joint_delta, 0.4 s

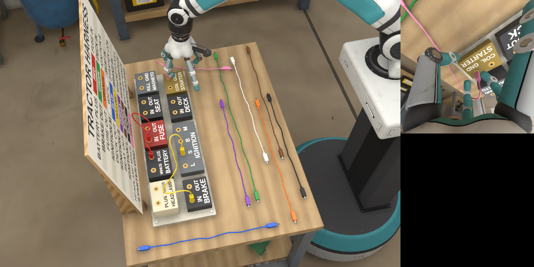R joints 23 48 78 3 49 -25, 670 -251 77, 9 0 -100, 100 0 9, 60, tips 0 -38 146, 112 -37 129, 22 31 147, -22 31 146, -112 -36 130. Torso joints 745. Base. Camera 731 747 1171, -6 -55 -84, -98 18 -5

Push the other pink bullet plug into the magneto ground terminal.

R493499425462649559487t500508500i500500500m496494500r503494500l499500499 B500500500
